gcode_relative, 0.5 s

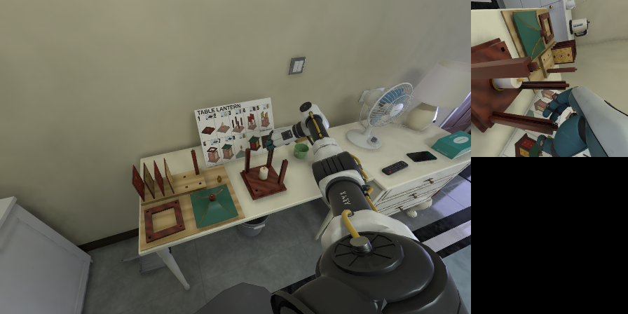R 526 -581 178, 61 -13 -78, 21 98 0, 29, tips 15 25 124, 24 69 125, 6 69 125, -10 40 64, -21 37 58. Base. Head -34 43. Camera 60 -54 752, 60 -41 -69, -57 -82 0

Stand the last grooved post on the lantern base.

G91 G1 X0.7 Y0.9 Z30.8 A0.0 B0.0 C0.0 S29.8
M100 (ring) 0.1 0.9 1.0
M100 (little) -0.8 0.9 1.1
